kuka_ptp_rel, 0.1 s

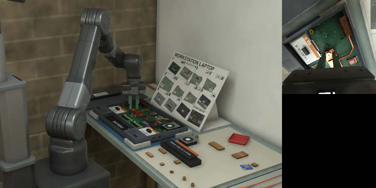R joints -34 47 76 0 57 154, 560 254 45, 0 0 -100, 87 -50 0, 20. Torso joints 480. Base. Camera -621 -1328 827, 58 74 -34, 79 -61 1

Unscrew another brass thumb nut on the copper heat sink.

PTP_REL {A1 -0.02, A2 0.22, A3 -0.08, A4 0.00, A5 -0.14, A6 0.02}
